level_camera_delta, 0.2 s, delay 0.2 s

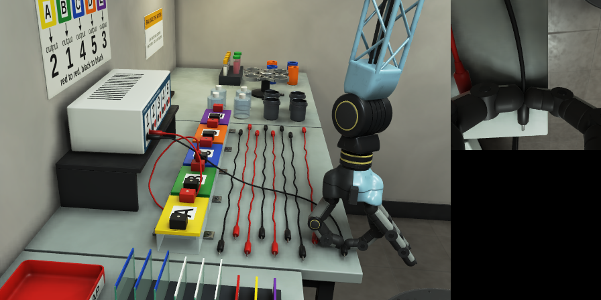R 253 548 790, -2 99 -11, 97 -1 -23, 0, tips 0 -14 156, 30 120 162, 0 8 158, -30 121 160. Base. Camera 550, 1 39 92, 100 -2 0

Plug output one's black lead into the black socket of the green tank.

R500500500500500500500t500516490i500506494m500475482r500505496 B500500500
